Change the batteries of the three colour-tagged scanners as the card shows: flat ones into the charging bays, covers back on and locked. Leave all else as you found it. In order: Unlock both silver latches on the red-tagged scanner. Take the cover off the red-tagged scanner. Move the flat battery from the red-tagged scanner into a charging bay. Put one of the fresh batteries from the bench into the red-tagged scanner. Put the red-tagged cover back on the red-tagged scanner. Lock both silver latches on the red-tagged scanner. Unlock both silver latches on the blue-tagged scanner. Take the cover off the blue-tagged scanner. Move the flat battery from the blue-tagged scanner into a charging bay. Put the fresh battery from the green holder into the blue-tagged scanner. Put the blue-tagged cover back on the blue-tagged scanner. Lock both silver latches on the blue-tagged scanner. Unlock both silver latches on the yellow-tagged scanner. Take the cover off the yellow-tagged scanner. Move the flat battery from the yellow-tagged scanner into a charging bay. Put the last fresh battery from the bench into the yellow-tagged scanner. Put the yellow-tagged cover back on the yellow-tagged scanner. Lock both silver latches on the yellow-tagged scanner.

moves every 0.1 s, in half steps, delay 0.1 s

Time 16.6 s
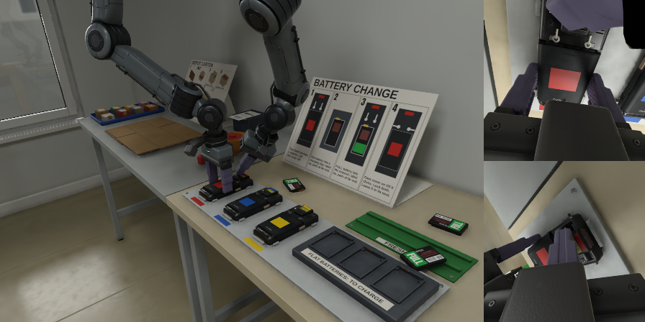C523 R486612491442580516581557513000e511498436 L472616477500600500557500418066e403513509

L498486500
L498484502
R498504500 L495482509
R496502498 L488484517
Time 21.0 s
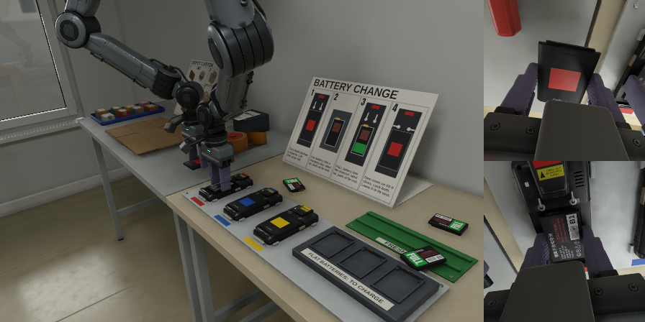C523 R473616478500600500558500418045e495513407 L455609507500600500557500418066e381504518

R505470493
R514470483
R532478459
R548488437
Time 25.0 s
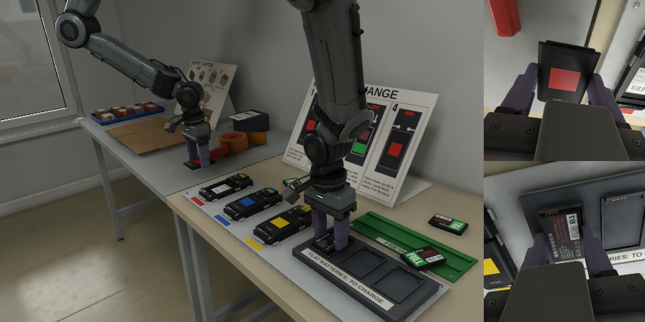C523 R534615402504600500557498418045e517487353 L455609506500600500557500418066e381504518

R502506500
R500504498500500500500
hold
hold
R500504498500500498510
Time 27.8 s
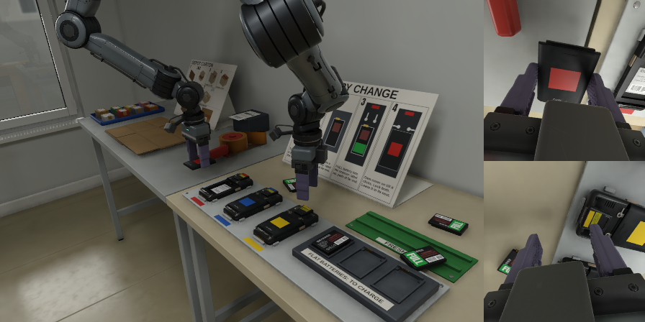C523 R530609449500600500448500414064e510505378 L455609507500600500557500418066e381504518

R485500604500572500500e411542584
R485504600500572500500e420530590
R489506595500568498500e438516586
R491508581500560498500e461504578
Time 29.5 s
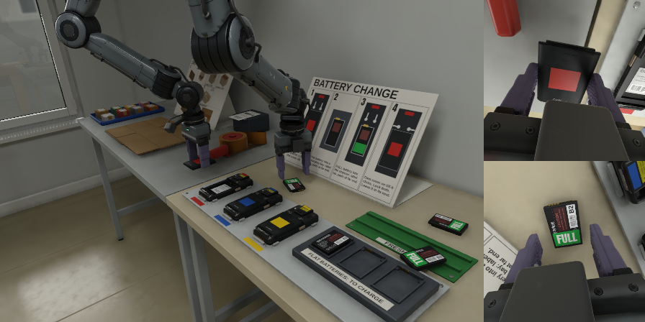C523 R526615481500600500402500479064e488513413 L455609506500600500557500418066e381504518

R500534500
R500524500
R502514500
hold
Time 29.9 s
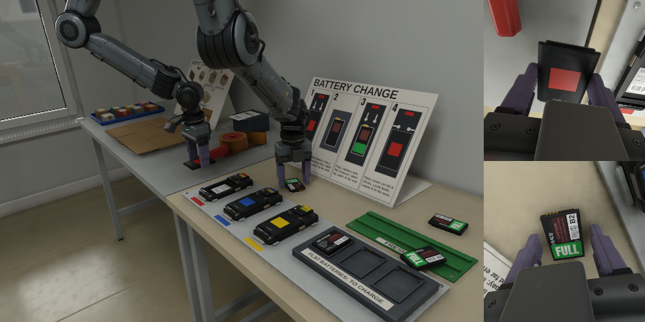C523 R526621481500600500402500479064e490512418 L455609507500600500557500418066e381504518

hold
R498500500500500502471
hold
hold
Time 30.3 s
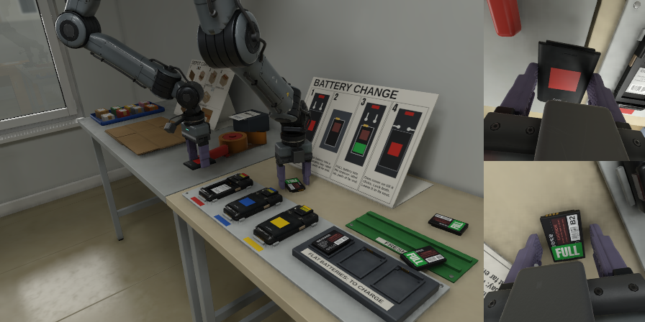C523 R526622481500600500402500479060e490512419 L455609507500600500557500418066e381504518

hold
hold
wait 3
R500494500
R500488500
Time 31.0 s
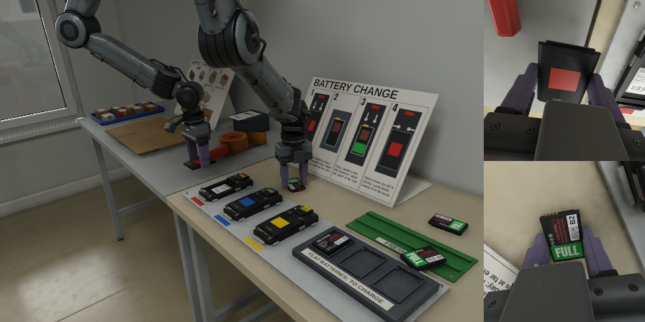C523 R526621481500600500402500479045e490512418 L455609507500600500557500418066e381504518

R500474500
R500460500
R496454498500494500500
R488456499500484500500
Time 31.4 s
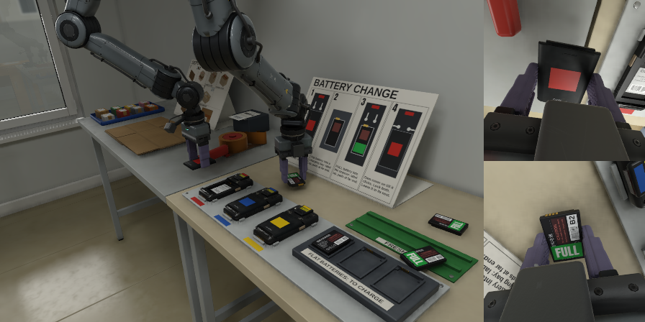C523 R526616481500600500402500479045e488513414 L455609507500600500557500418066e381504518

R470468499500466500500
R454484498500450500500e501504468
R442496497500436500500
R440498498500430500500
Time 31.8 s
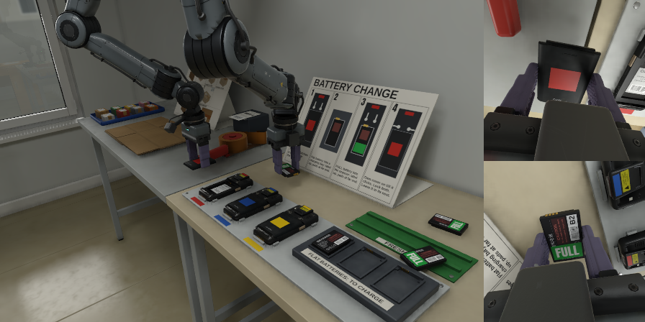C523 R520609481500600500410500456045e485514407 L455609507500600500557500418066e381504518

R434500498500426502500
R434500498500426502500
R436500498500428500500e519498488
R436500498500428500500e524496494
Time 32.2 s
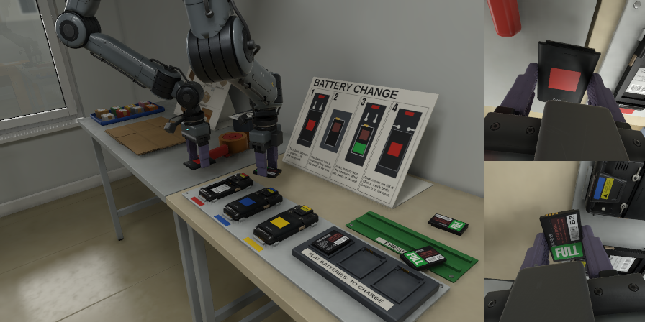C523 R504609480500600500453500412045e489514401 L455609506500600500557500418066e381504518

R436500498500426502500
R436500498500428502500
R434500498498428500500
R436502498500428500500
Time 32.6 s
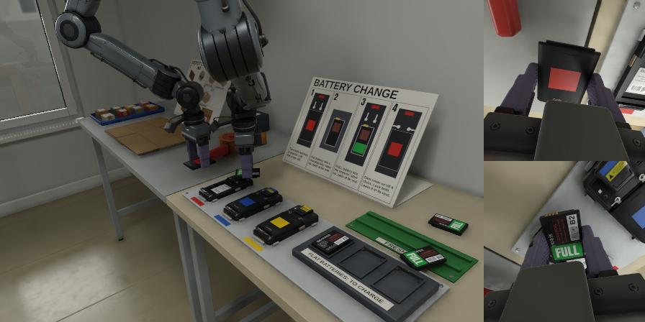C523 R489609480500600500507500400045e492513401 L455609506500600500557500418066e381504518

R440504499500432500500e520494520
R448506499500442500500e518494524
R466508499500460502500
R482508498500480502500
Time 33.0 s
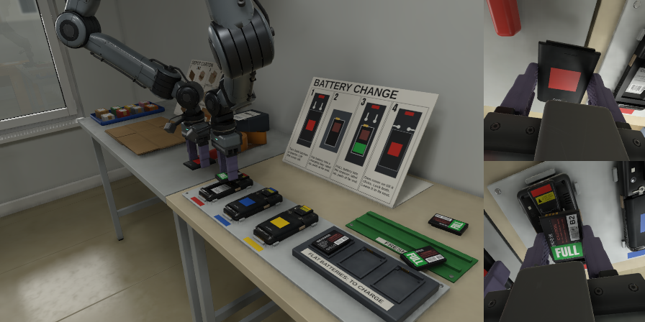C523 R477610480500600500552500415045e496512405 L455609507500600500557500418066e381504518

R494504499498492500500
R496502500
R498500502500500500500
R500500500
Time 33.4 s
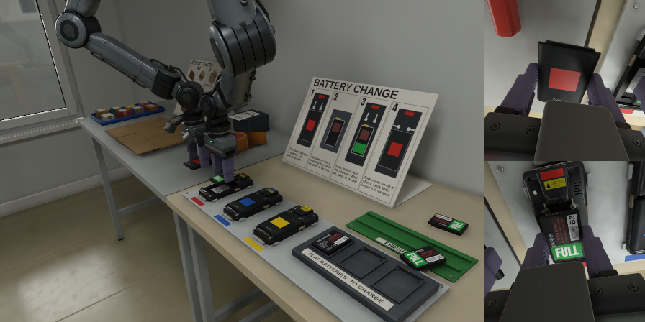C523 R475611480500600499558500418045e496512407 L455609507500600500557500418066e381504518

hold
hold
R496502496499500494500
R491504493499500488500
R489508491499500486500
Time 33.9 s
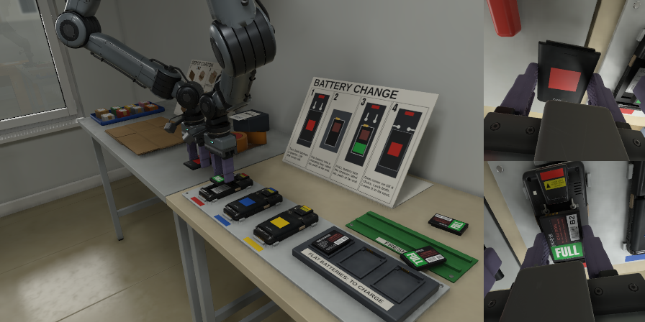C523 R475611479502600499558499418045e496512407 L455609507500600500557500418066e381504518

R491512491499498488500
R497516494499498492500
R500516498
R500510500
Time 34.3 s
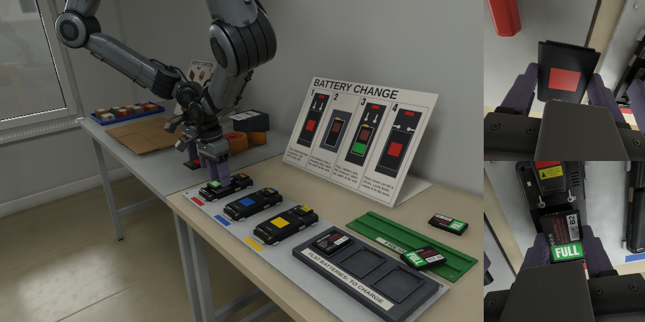C523 R473614478510599498558493419045e496512408 L455609506500600500557500418066e381504518

R500506500
R496502500
R494500501
R494502501501502506500
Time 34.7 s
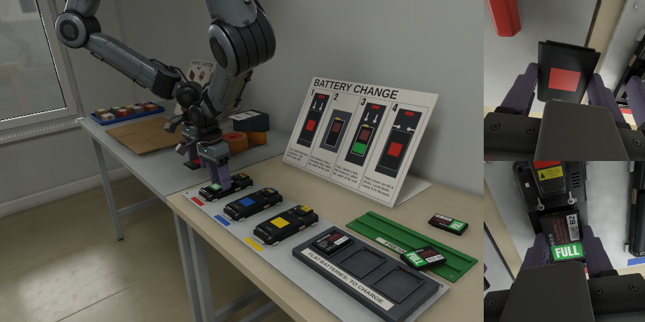C523 R473616478510599498558493419045e495512409 L455609507500600500557500418066e381504518

R498506500501502512500
R502508500501500514500
R502506500501500512500
R500506498501500508500
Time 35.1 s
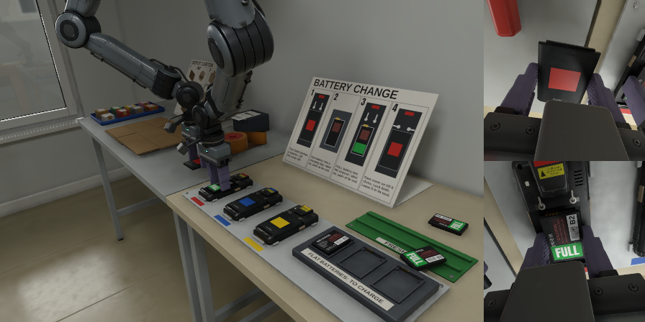C523 R473617478502600499558498418045e495512408 L455609506500600500557500418066e381504518

hold
hold
R500502498500500500510
R500500498500500500512
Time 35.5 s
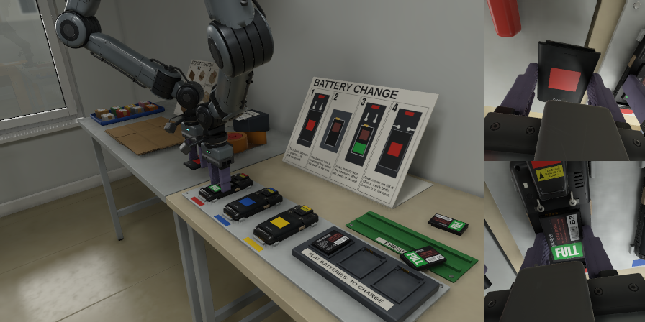C523 R473617478500600500558500418045e495512408 L455609507500600500557500418066e381504518

hold
hold
hold
hold
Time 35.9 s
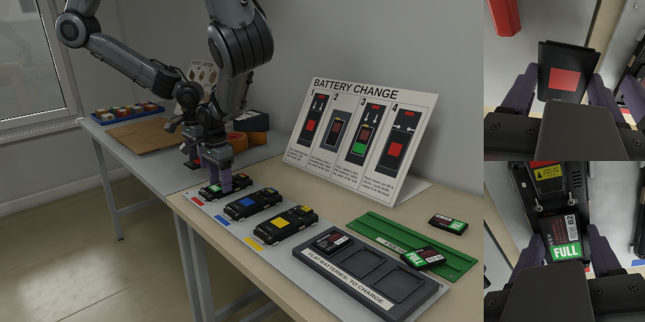C523 R473617477500600500558500418057e495512408 L455609506500600500557500418066e381504518

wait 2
R500496500
R500490500
R500478500
R500468500
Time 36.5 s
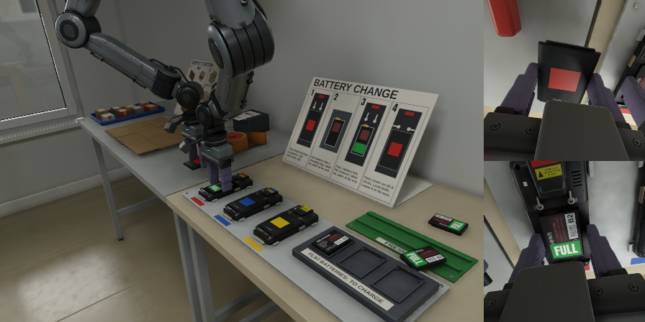C523 R473616477500600500558500418057e495512407 L455609507500600500557500418066e381504518

R506462499502494502500
R516464499506486503500e528494477
R536474501517472507500 L505500493
R556486501527456514460 L512500483
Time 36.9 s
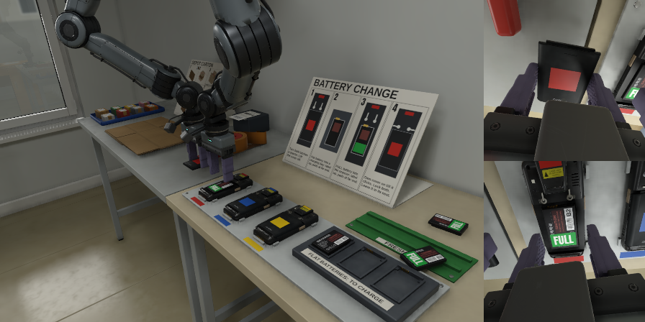C523 R476607478497600506566507426057e502511400 L455609506500600500557500418066e381504518

R568494496532442519460 L526500457
R572498493532434525460 L540502436
R572498493531432529500 L549502423502498500500
R572496491527432534500 L553500417
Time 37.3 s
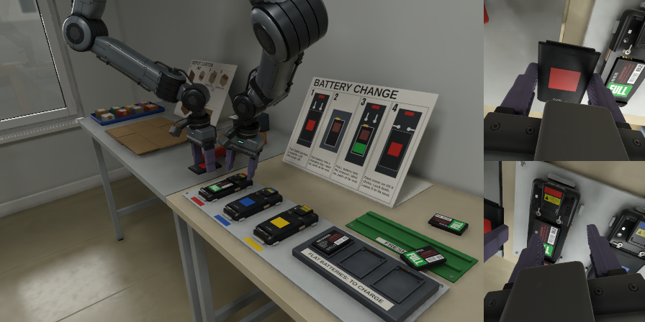C523 R489607476477595522587530462055e514505395 L461610496500600500557500418066e386507517

R565496490521436534460 L549500419
R557496491517444531467 L542500432
R538494495510460523500 L528500455
R522496498505478514500 L514500475
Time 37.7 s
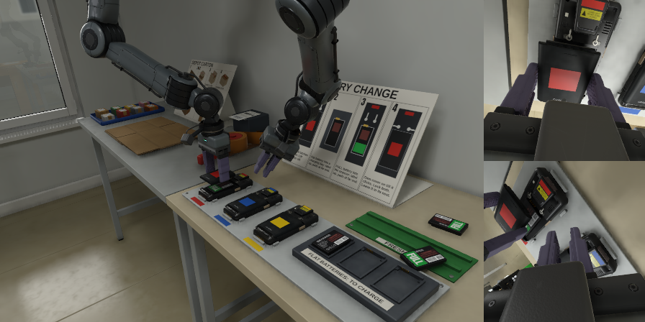C523 R503606474447582518584553508017e525498407 L472610480500600501558501418066e399512513

L503500490
R502500498
L500500498
hold
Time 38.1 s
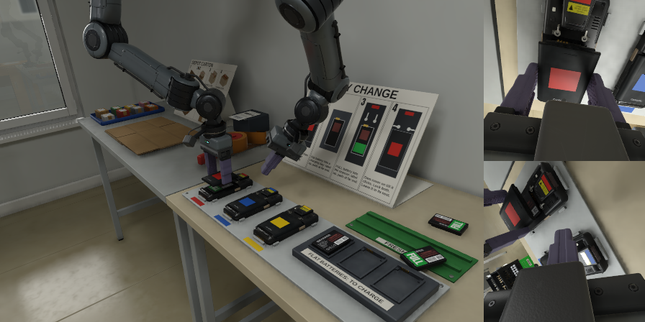C523 R504605474442580516582556513000e526496414 L472610477500600501558501418066e401513511

hold
hold
L500502500502500496500
L500506500503500494500
L498512502505500493500
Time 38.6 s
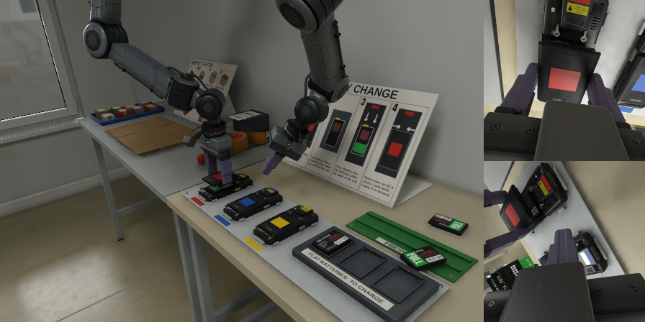C523 R504605474442580516582556513000e526496414 L473610477502600501558500418066e401513512

L500516502505500493500
L500520500
L500518498
L500512500
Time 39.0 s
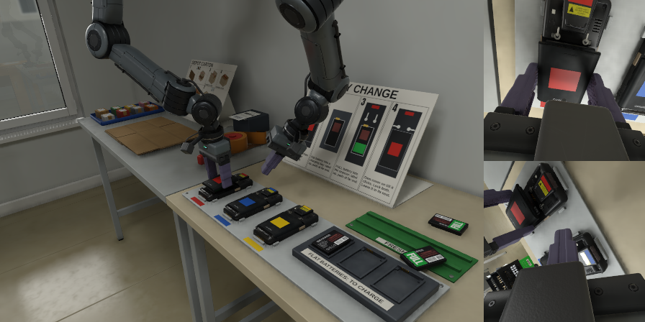C523 R504605474442580516582556513000e526496414 L472614478505600504558501418066e402513512

L500508500
L496504498
L496500496
L496502498498500502500
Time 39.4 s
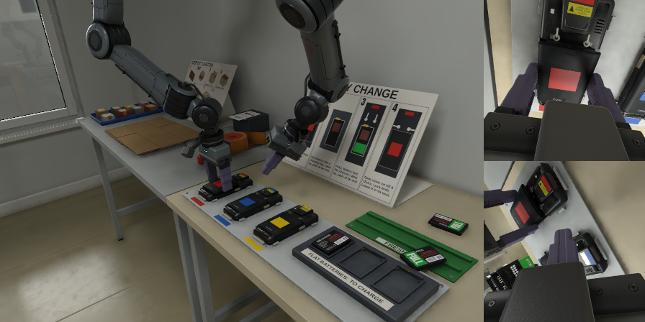C523 R504605474442580516582556513000e526496414 L472615477505600504558500418066e403513511

L498506500496500504500
L500508500495500507500
L502508500495500507500
L502508500
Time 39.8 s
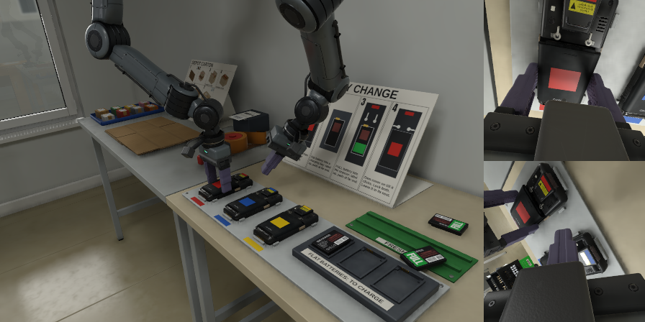C523 R504605474442580516582556513000e526496414 L472617477502600502558500418066e403513510

L502506502
L500506502
hold
hold
hold
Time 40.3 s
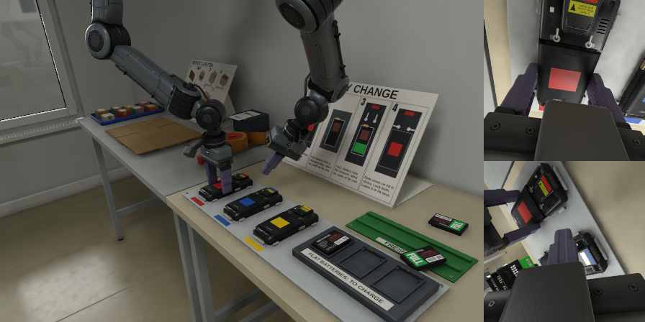C523 R504605474442580516582556513000e526496414 L472617477501600500558500418066e403513509

R500500500 L500500502
L500496500
L502494500
L502494500
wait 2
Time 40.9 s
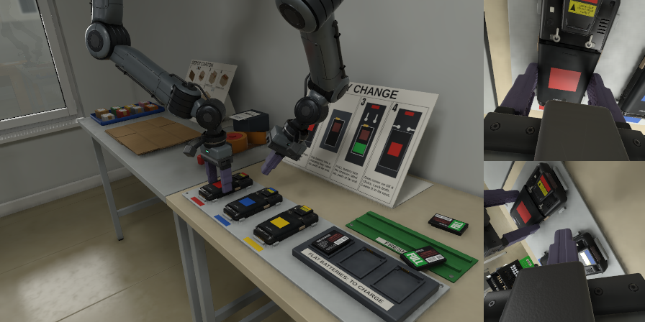C523 R504605474442580516582556513000e526496414 L472617477500600501558500418066e403513509

hold
L500500500
L500502500
L500504500
L500504500500500500510
hold
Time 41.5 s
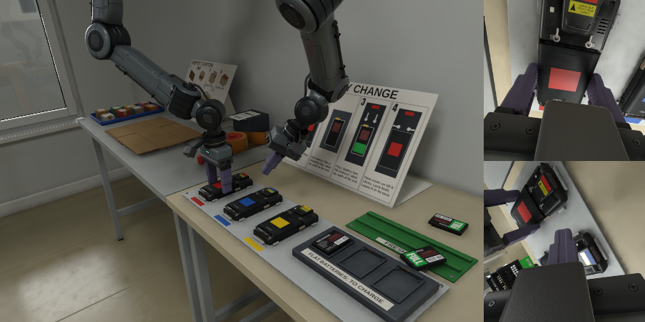C523 R504605474442580516582556513000e526496414 L472617477501600501558500418066e403513509

hold
hold
hold
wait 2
L502500500
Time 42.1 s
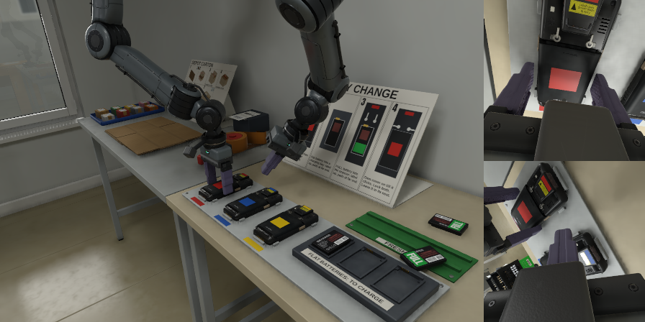C523 R504605474442580516582556513000e526496414 L472617477500600501558500418076e403513509

L502498500
L500492500
L500486500
L502484502498500504500
L507484505495500507460
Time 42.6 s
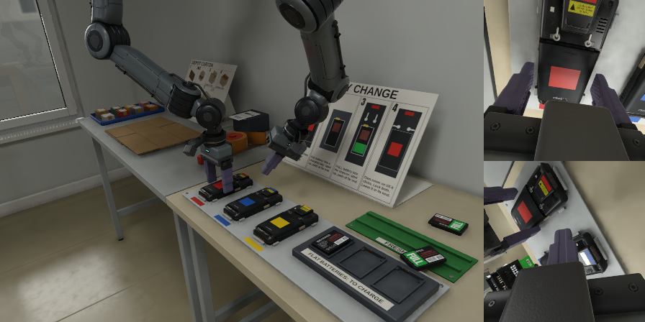C523 R504605474442580516582556513000e526496414 L472616477500600501558500418076e403513509

L513488509489500513460
L519494514484500522460
L526498518480500528500
L526498520479500530460
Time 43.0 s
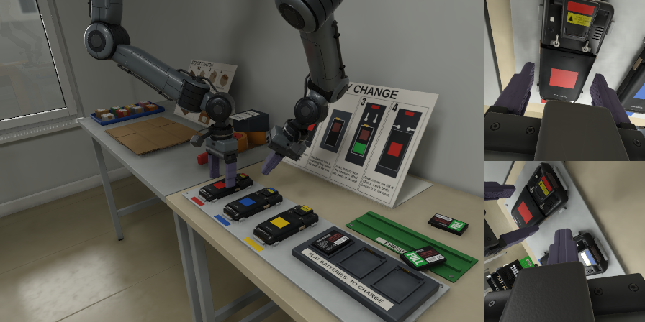C523 R504605474442580516582556513000e526496414 L475613479490599493558500418068e405513505

L524496518478500528465
L521494514482500526500
L515496509488500517500
L509498505493500509500
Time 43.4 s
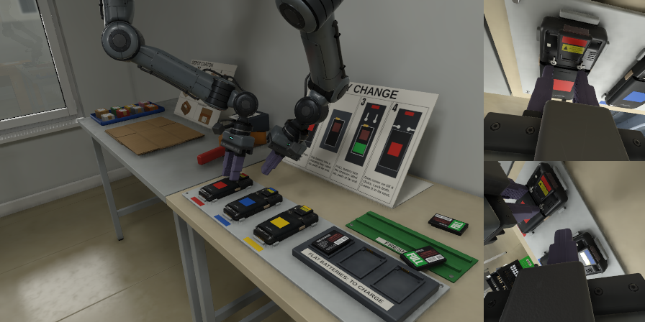C523 R504605474442580516582556513000e526496414 L480613483470593478558500418022e420514496

hold
hold
hold
hold
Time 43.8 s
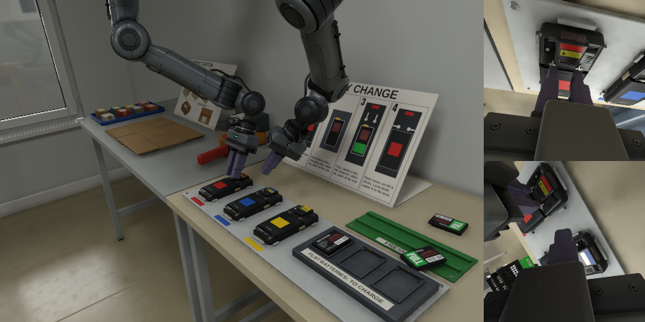C523 R504605474442580516582556513000e526496414 L481612484466591475558499418018e423514496

hold
L502500500
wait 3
L500506502500500502500
L500510502500498502500
L500512500
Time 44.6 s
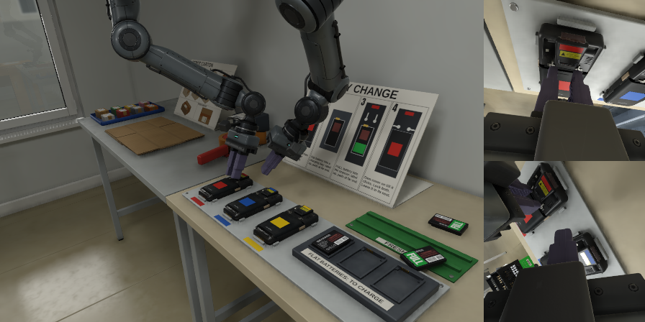C523 R504605474442580516582556513000e526496414 L481613484466591476558500418018e424514496

L500512500500500500528
L500510500
hold
hold
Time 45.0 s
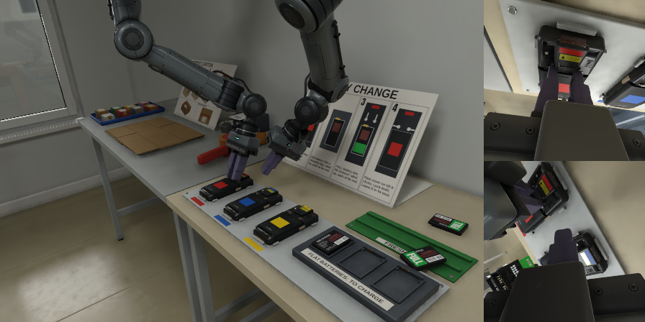C523 R504605474442580516582556513000e526496415 L482614484465590475558500419018e426514496

hold
L498512500
hold
hold
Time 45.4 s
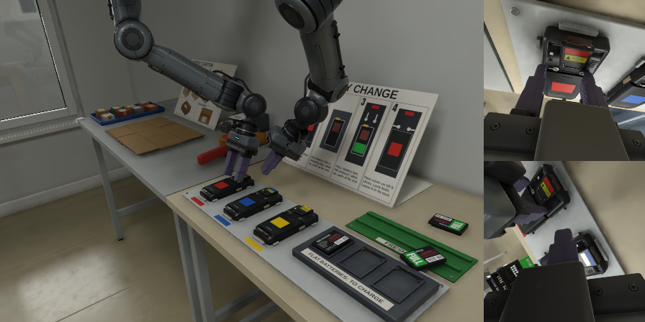C523 R504605474442580516582556513000e526496415 L481614484465590475558500418046e425514496

L500510496
L497510494
L495510492
L491508489
L487508485
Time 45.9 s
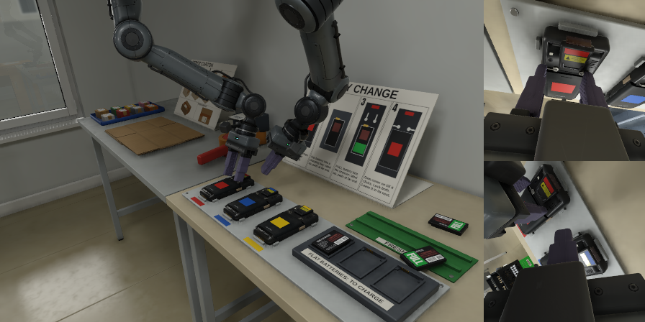C523 R504605474442580516582556513000e526496415 L481614484466591475558499418046e425514496

L482506484
L481506486
L485500491500500502500
L489496491
